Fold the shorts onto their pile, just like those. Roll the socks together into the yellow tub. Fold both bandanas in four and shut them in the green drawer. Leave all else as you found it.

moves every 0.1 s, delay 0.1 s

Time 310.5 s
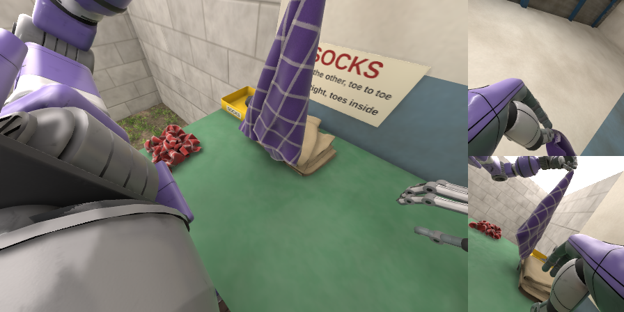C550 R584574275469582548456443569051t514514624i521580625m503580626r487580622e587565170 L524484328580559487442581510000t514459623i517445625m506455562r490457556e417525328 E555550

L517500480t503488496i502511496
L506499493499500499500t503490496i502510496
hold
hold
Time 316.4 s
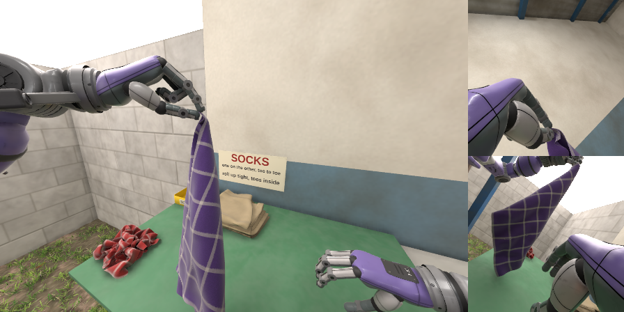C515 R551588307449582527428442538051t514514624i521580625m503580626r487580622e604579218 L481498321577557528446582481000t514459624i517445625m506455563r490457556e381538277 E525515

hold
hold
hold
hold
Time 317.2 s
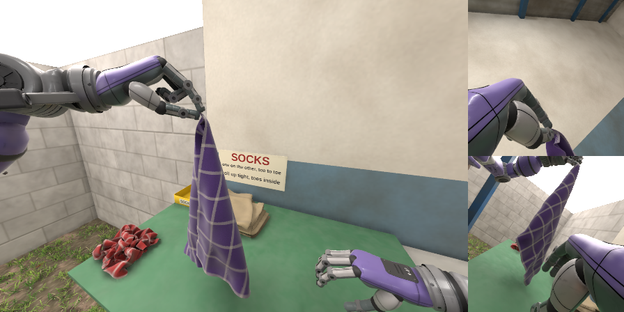C515 R551588307449582527428443538051t514514624i521580625m503580626r487580622e604579217 L481498321577557528446582480000t514459624i517445625m506455563r490457556e381538275 E525515

hold
hold
hold
hold
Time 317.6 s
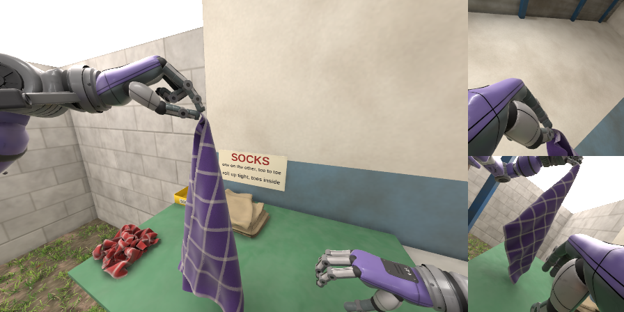C515 R551588307449582527428443538051t514514624i521580625m503580626r487580622e604579217 L481498321577557528446582480000t514459624i517445625m506455563r490457556e381538275 E525515

hold
hold
hold
hold
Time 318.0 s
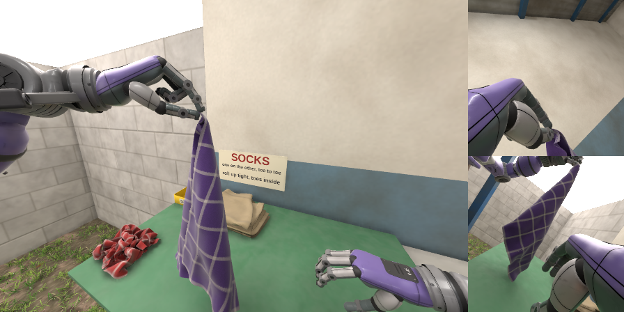C515 R551588307449582527428443538051t514514624i521580625m503580626r487580622e604579217 L481498321577557528446582480000t514459624i517445625m506455563r490457556e381538275 E525515

hold
hold
hold
hold
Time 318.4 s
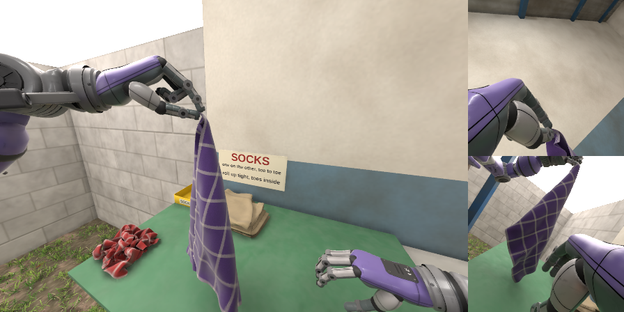C515 R551588307449582527428443538051t514514624i521580625m503580626r487580622e604579217 L481498321577557528446582480000t514459624i517445625m506455563r490457556e381538275 E525515

hold
hold
hold
hold
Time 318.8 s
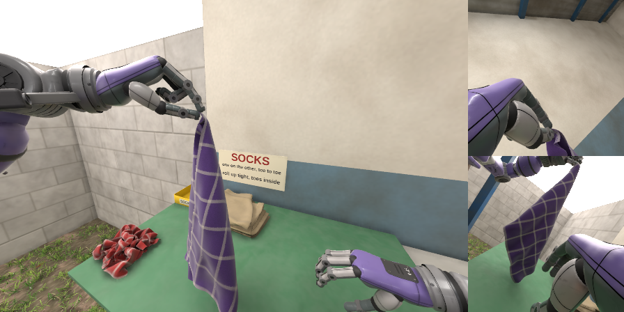C515 R551588307449582527428443538051t514514624i521580625m503580626r487580622e604579217 L481498321577557528446582480000t514459624i517445625m506455563r490457556e381538275 E525515

hold
hold
hold
hold
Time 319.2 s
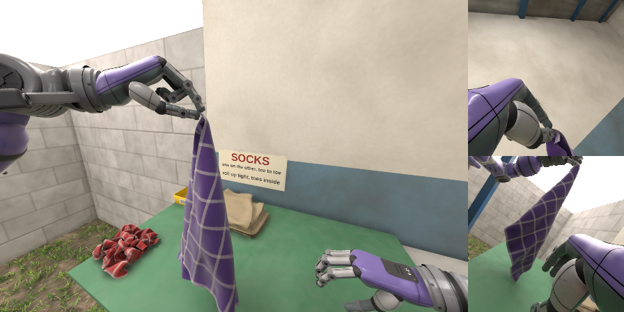C515 R551588307449582527428443538051t514514624i521580625m503580626r487580622e604579217 L481498321577557528446582480000t514459624i517445625m506455563r490457556e381538275 E525515

hold
hold
hold
hold
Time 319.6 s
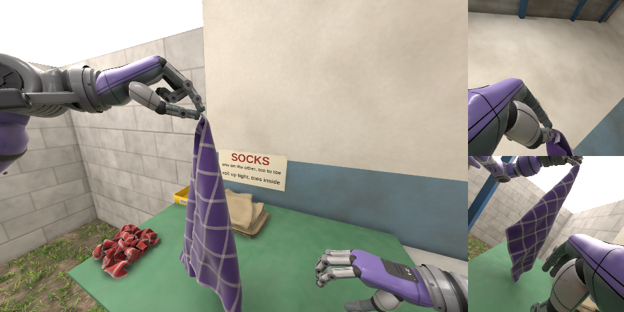C515 R551588307449582527428443538051t514514624i521580625m503580626r487580622e604579217 L481498321577557528446582480000t514459624i517445625m506455563r490457556e381538275 E525515

hold
hold
hold
hold
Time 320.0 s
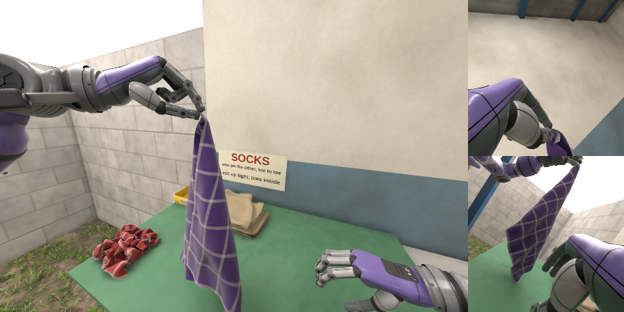C515 R551588307449582527428443538051t514514624i521580625m503580626r487580622e604579217 L481498321577557528446582480000t514459624i517445625m506455563r490457556e381538275 E525515

hold
L504500504496496497500
L508500507492493494500
L510500508491491493500
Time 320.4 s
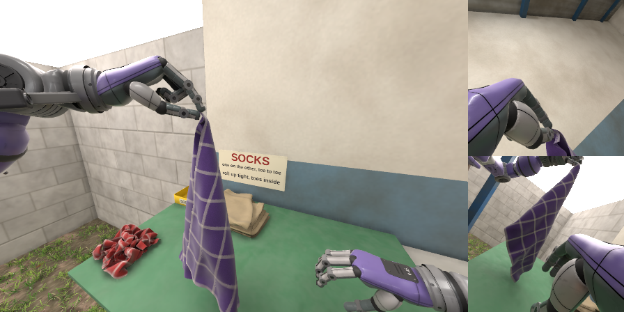C515 R551588307449582527428443538051t514514624i521580625m503580626r487580622e604579217 L482498322577557528448582477000t514459624i517445625m506455563r490457556e381538276 E525515

L509499508491491493500
L509499508491492493500
L510499508491491493500
L510500508491491493500
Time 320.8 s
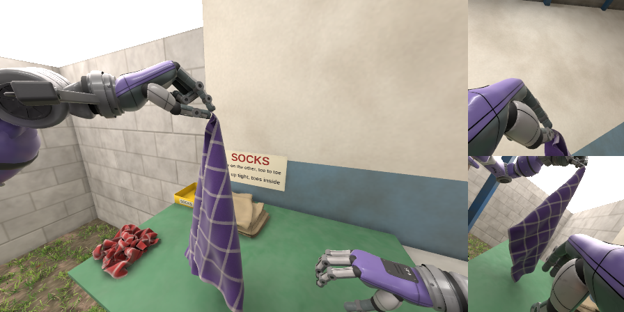C515 R551588307449582527428443538051t514514624i521580625m503580626r487580622e604579217 L486498326579553530461582459000t514459624i517445625m506455563r490457556e382537278 E525515

L509500508491491493500
L509499508490491493500
L509499508490491493500
L510499508491491493500
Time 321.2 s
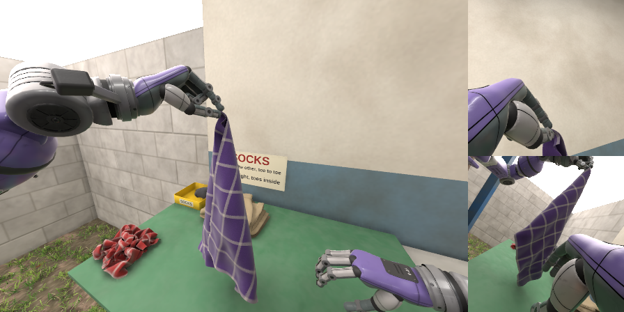C515 R551588307449582527428443538051t514514624i521580625m503580626r487580622e604579217 L490498329580550534475579443000t513458624i517445625m506455563r490457556e385536283 E525515

L510500508491491493500
L510500508491491493500
L509499508491491494500
L510499508491491493500
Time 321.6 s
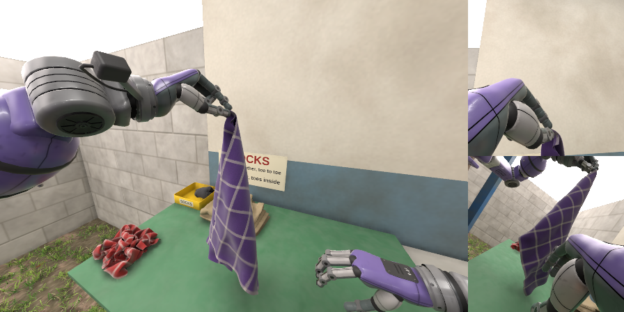C515 R551588307449582527428443538051t514514624i521580625m503580626r487580622e604579217 L494498333580546538491571431000t513458624i517445625m506455563r490457556e391535290 E525515

L510499508491491493500
L510500508491491493500
L510499508490491493500e519490516
L510499508490491494500e520490516
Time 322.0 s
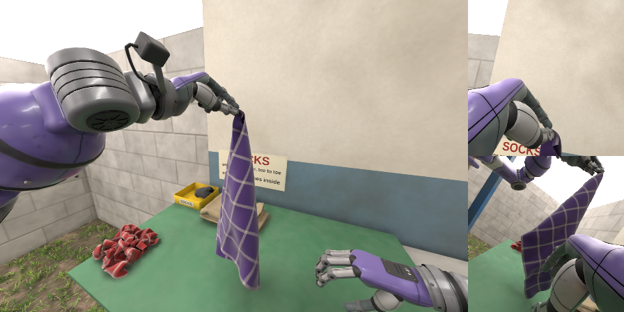C515 R551588307449582527428443538051t514514624i521580625m503580626r487580622e604579217 L499497337580544542508561421000t513458624i517445625m506455563r490457556e399533298 E525515

L509499508491491494500
L510500508491491493500
L510500508491491493500
L510499508491491494500
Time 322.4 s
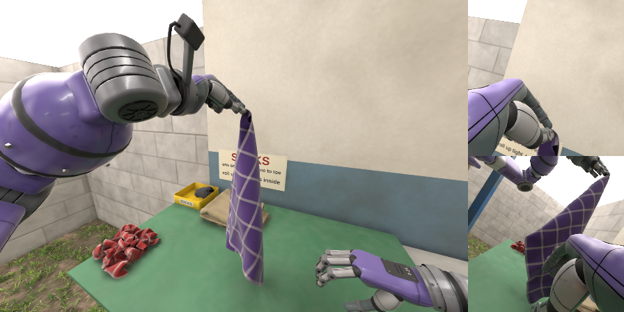C515 R551588307449582526428443538051t514514624i521580625m503580626r487580622e604579217 L503497340578542546525547415000t513458624i517445625m506455563r490457556e408529305 E525515

L510499508491491494500
L510500508491491493500t503488496i501512496
L510500508491491493500t503490496i501511496
L510499508491492494500
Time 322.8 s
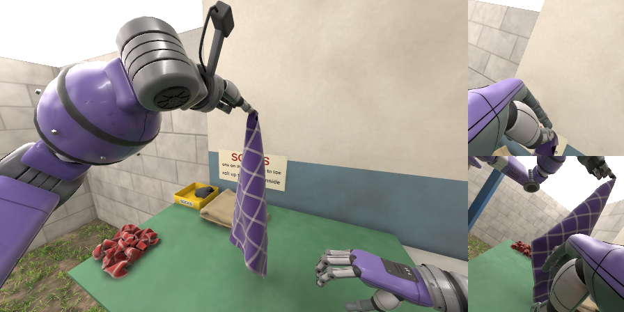C515 R551588307449582527428443538051t514514624i521580625m503580626r487580622e604579217 L507497344576541551540531414000t513459624i517445625m506455562r490457556e419526310 E525515

L510499508491491494500t504489496
L510499508491491493500
L510499508491491493500e522490504
L510499508490491493500e522489503
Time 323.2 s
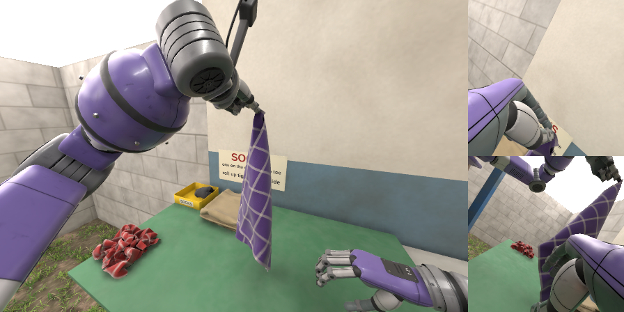C515 R551588307449582527428443538051t514514624i521580625m503580626r487580622e604579217 L512496347573542554554515417000t513459624i516446625m506455562r490457556e429522313 E525515

L510499507491492494500
L506500505495495496500
hold
hold
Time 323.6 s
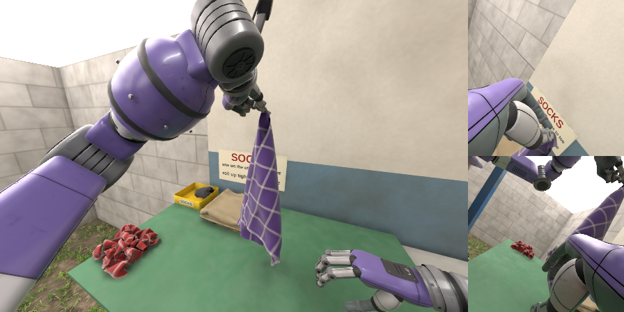C515 R551588307449582527428443538051t514514624i521580625m503580626r487580622e604579217 L515496351570542557563500422000t513459624i516446625m506455562r490457556e437519315 E525515

hold
hold
hold
hold
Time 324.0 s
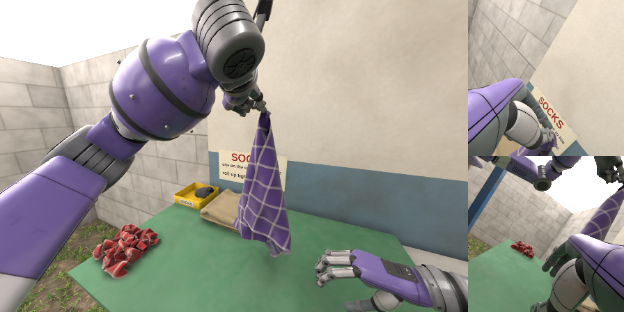C515 R551588307449582527428443538051t514514624i521580625m503580626r487580622e604579217 L515496351570542557563500423000t513459624i516446625m506455562r490457556e437519315 E525515

hold
hold
hold
hold
